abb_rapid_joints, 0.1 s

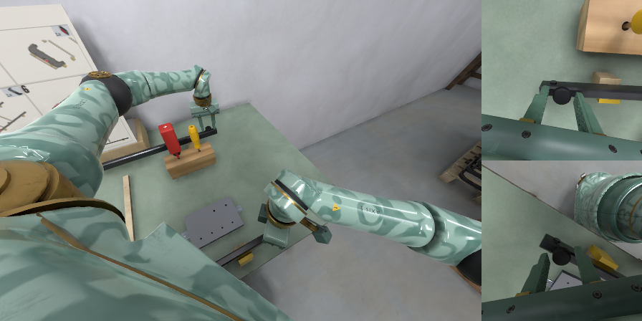R joints 79 6 -93 114 -147 114 148, 305 39 92, 0 0 -100, -97 -23 0, 40. L joints 91 54 -97 61 -115 92 -150, 560 474 94, -1 0 -100, -77 64 1, 40. Torso joints 300. Base. Head 32 50. Camera 147 42 551, 54 34 -77, 53 -85 0
T_ROB_R: MoveAbsJ [79.3,5.7,-93.1,114.1,-147.1,114.0,147.7], vmax, fine, tool0;
T_ROB_R: g_MoveTo 40.2;
T_ROB_L: MoveAbsJ [91.2,54.1,-96.8,60.9,-114.9,91.7,-150.3], vmax, fine, tool0;
T_ROB_L: g_MoveTo 40.3;
Set_torso [300.1];
Set_base [0.0,0.0,0.0];
Set_head [32.1,50.0];

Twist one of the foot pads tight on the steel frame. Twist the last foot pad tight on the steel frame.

T_ROB_R: MoveAbsJ [83.1,5.3,-96.1,114.0,-142.0,108.8,129.1], vmax, fine, tool0;
T_ROB_L: MoveAbsJ [90.2,54.2,-94.9,60.9,-116.2,92.6,-128.8], vmax, fine, tool0;
Set_base [0.1,-0.1,0.0];
Set_head [32.0,50.0];
